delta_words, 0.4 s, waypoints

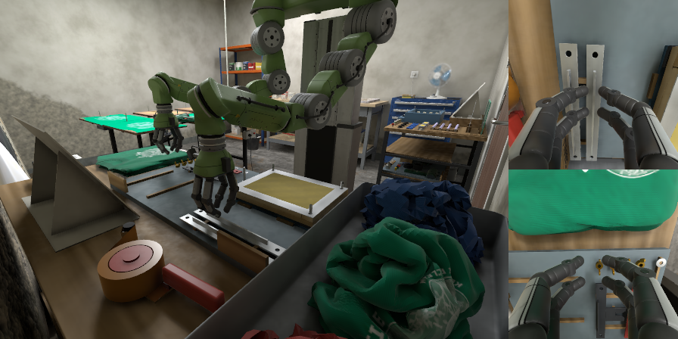R -351 261 990, 0 100 0, 65 0 76, 25, tips 18 -21 147, 18 21 147, -18 21 147, -18 -21 147. L -93 290 540, 0 100 0, 65 0 76, 13, tips 18 14 147, 18 -15 147, -18 -14 146, -18 14 146. Base. Camera 356, 0 33 94, 100 1 0

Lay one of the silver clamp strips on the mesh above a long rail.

R left 1 tipaway 0 open 1t500500500i500501500m500500500r500500500 L right 1 down 9 away 1 cw 1 close 2t500498500i500502500m500501500r500499500 B500501500
